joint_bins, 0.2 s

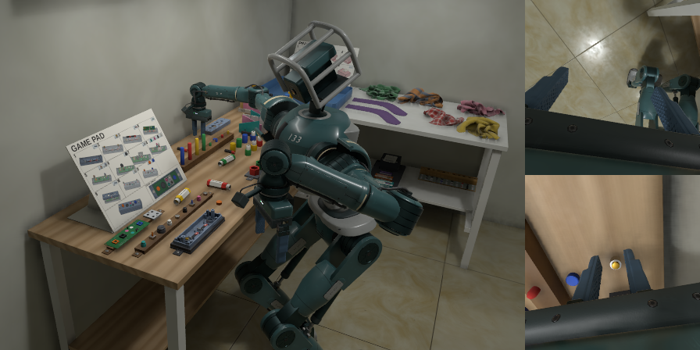R joints 101 103 -103 58 -90 87 -89, 205 -757 30, 1 1 -100, 70 -72 0, 30. L joints 149 80 -122 105 -74 113 -155, 352 432 237, 0 0 -100, 0 -100 0, 110. Torso joints 255. Base. Camera 718 1233 838, -35 -83 -44, -93 37 5

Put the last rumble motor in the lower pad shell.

128 127 127 125 129 127 125 70 128 128 128 128 128 128 128 255 128 128 128 128
